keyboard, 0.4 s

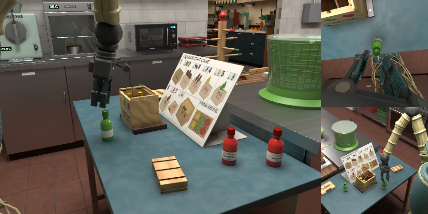R -216 261 865, -21 98 1, -4 0 -100, 38. Base. Camera 417, -1 32 95, 100 2 0

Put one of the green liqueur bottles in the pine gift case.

> f25 s1
